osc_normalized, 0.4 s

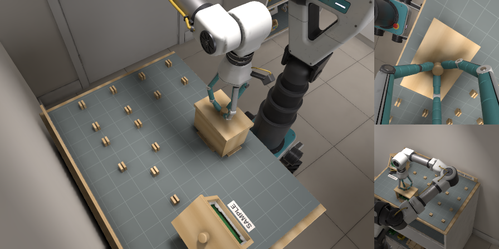R 403 -34 987, 1 0 -100, 99 -17 1, 15, tips 0 -12 198, 14 8 199, -12 8 199. Base. Camera 839 218 1656, -40 -36 -84, -71 70 4

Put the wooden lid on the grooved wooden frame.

[0.003, 0.002, -0.012, 0.000, 0.000, 0.000, 0.84, 0.000, -0.092, 0.035, 0.133, 0.070, 0.059, -0.130, 0.073, 0.059, 0.000, 0.000, 0.000]
